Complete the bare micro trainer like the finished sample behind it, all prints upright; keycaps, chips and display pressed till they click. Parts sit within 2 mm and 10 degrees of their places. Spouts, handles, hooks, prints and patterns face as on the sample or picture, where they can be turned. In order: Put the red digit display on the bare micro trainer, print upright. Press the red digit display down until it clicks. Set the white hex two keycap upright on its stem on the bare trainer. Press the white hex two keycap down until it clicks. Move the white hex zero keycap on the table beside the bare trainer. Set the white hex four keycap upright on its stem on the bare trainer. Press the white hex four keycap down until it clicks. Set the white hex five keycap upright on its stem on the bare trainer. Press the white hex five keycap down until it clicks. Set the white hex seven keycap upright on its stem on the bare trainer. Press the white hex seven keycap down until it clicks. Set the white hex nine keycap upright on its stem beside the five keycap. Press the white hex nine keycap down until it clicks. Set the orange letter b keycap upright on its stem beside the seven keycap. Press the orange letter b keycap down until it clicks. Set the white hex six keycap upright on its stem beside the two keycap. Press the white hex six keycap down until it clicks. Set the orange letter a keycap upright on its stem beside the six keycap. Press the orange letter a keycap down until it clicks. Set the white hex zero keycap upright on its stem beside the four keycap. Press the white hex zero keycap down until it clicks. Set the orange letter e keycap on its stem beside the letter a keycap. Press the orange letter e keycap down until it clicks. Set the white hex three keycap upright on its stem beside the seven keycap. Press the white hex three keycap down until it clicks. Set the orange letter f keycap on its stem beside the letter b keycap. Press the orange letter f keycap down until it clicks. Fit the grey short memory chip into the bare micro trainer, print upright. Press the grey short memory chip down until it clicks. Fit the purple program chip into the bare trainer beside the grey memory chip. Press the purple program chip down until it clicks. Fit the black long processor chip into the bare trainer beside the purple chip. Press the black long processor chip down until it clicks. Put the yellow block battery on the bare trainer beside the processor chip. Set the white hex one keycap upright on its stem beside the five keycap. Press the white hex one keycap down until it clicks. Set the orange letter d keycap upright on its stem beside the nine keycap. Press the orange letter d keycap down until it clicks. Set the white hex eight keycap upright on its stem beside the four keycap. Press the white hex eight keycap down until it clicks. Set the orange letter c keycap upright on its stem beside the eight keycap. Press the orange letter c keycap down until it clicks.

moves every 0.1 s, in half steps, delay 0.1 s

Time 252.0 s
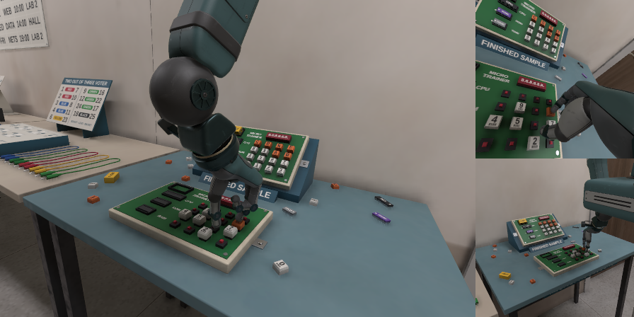C517 R497557340486599507585508553019t516521625i516567623m506543574e505420339

Ri498511503
R493522497t500503499i499508502
R493508497t499504499i499504501m500500499
R495492497
R496482498m500500498
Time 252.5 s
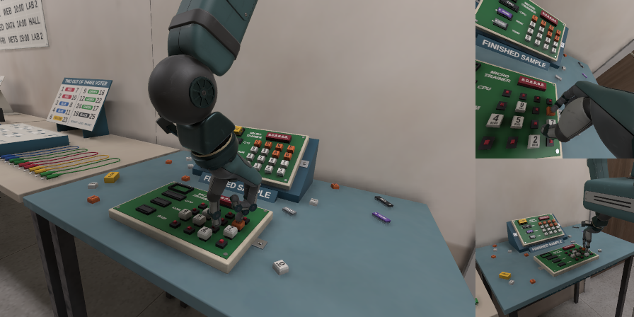C517 R497557340485599507584509553017t515524624i516570625m506543574e505420339

R496474505499498502500
R482480523502492501500
R469492547504486502500t500499500i500498500m500500502
R449500575506478501500t501500500i500500501m500500501
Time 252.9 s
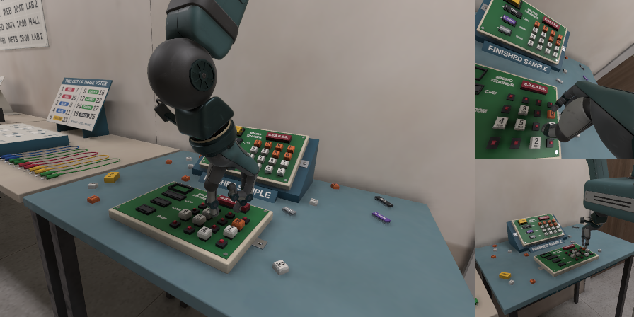C517 R494553343484598506583510556017t515525624i515571625m506543572e502415340

R434500597508472502500
R420500611510470503500t500501500m500500499
R416500620512472503500t500499501i500498500m500500501
R415500621513474506500t500499500
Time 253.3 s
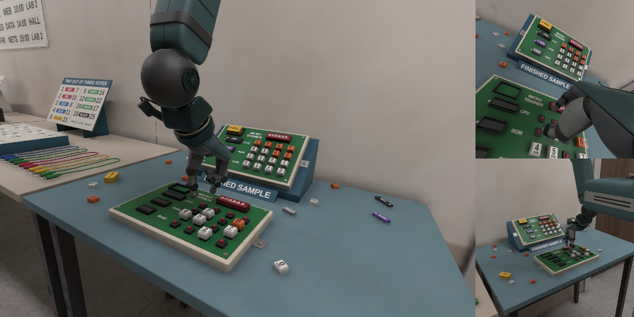C517 R481553362481598508570508571017t515525624i515571626m506543573e486414352

R414500623513476506500t500499500
R413500622512480508500
R414500620512482508500
R417500622512486508500
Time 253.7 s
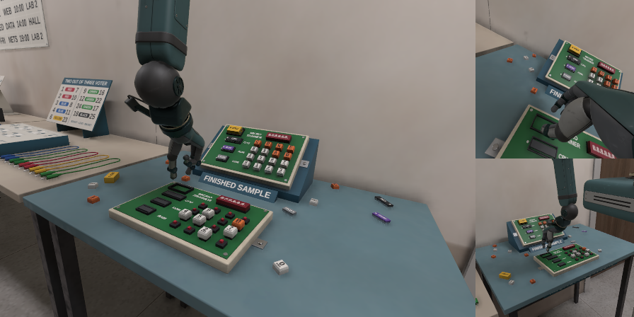C517 R464553387475596512558505581018t515524624i515570626m506543574e467414360

R427500625511490510500
R450502631512500512500
R478502638515510514500
R506500640516518517500
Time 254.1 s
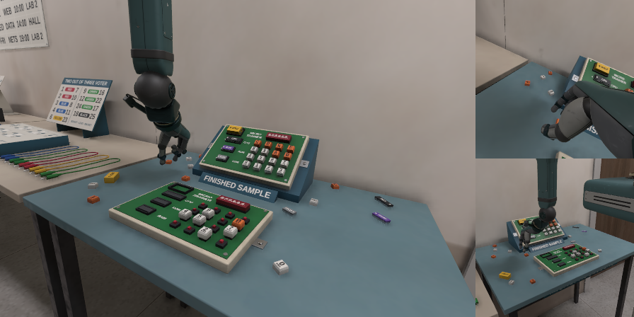C517 R451553413468593518555502584018t515524624i515570626m506543574e454417364

R524500640516520517500
R535502639516522517500
R538504634516522517500
R536512615515518514500
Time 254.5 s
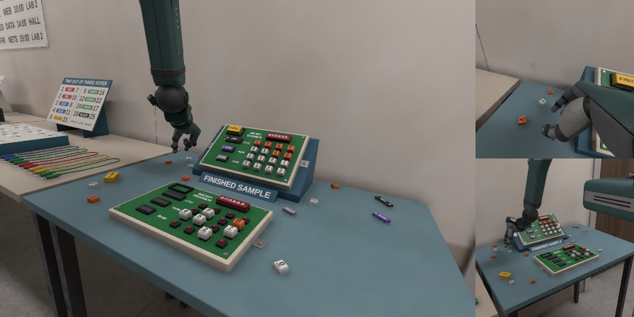C517 R455553442461586533566501576018t515524624i515570626m506543574e454427366

R529522587513514511500
R521534548
R515536516504504502500
R509526500
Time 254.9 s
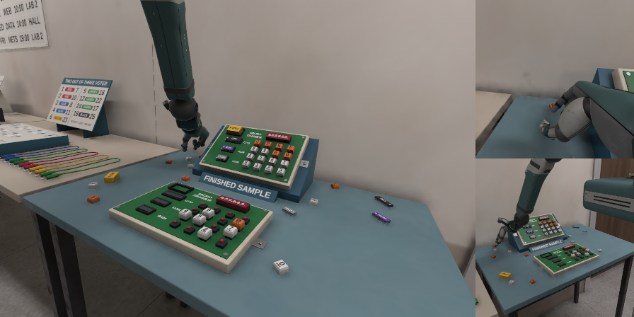C517 R458558458459581541571500570018t515524624i515570626m506543574e455441367

hold
hold
hold
hold
hold
